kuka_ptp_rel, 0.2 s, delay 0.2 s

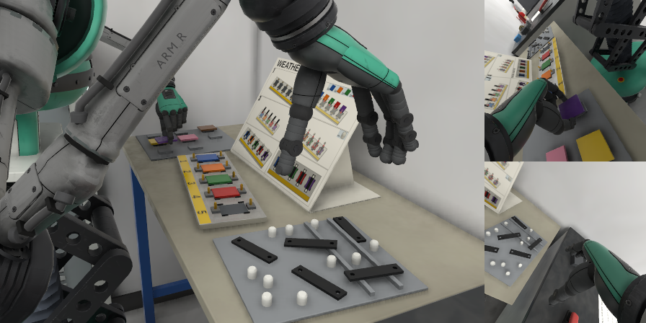R joints -14 42 58 136 67 -101 2, 321 -433 265, 0 0 -100, 100 0 0, 96, tips 15 -12 123, 21 106 124, 4 106 125, -13 107 122, -28 104 102. L joints 72 89 -94 101 126 -60 -97, 346 368 52, 0 0 -100, -1 100 0, 25, tips 15 -18 124, 15 -72 125, 7 -45 63, -10 -43 56, -22 -42 51. Torso joints 260. Base. Camera 65 -768 413, 39 85 -35, 91 -41 0

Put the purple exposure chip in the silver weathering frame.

R: PTP_REL {A1 -0.01, A2 -0.05, A3 0.09, A4 0.09, A5 0.04, A6 -0.06, A7 0.00}
L: PTP_REL {A1 -0.50, A2 -3.23, A3 1.06, A4 4.60, A5 -4.17, A6 3.16, A7 7.21}
L: GRIP(9.4)
